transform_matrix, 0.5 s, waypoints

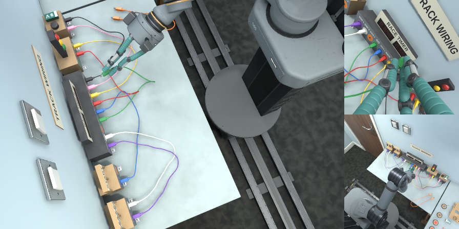R 616 -91 192, 86 20 -47, 46 11 88, 14. Base. Camera 575 348 1078, -10 -25 -96, -93 37 0
matrix: -0.226 0.461 0.858 0.616 0.974 0.106 0.200 -0.091 0.001 0.881 -0.473 0.192; gripper: 0.014
base: 0.000 0.000 0.000

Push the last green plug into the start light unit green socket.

matrix: -0.034 0.472 0.881 0.630 0.999 0.020 0.028 -0.206 -0.004 0.882 -0.472 0.149; gripper: 0.000
